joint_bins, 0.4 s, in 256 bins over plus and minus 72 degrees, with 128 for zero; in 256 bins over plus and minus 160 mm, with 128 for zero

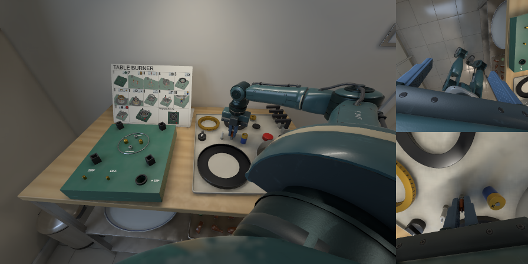R joints 49 85 -60 93 86 -79 72, 384 -518 887, 0 0 -100, -90 -43 0, 10. L joints 155 57 -116 116 -47 104 -104, 310 251 1210, 0 0 -100, 34 -94 0, 110. Torso joints 397. Base. Head -41 40. Camera 94 -56 1334, 58 -50 -64, -65 -76 0

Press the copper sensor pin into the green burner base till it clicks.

139 121 138 136 126 106 141 1 128 128 128 128 128 128 128 255 128 128 128 128 128 128
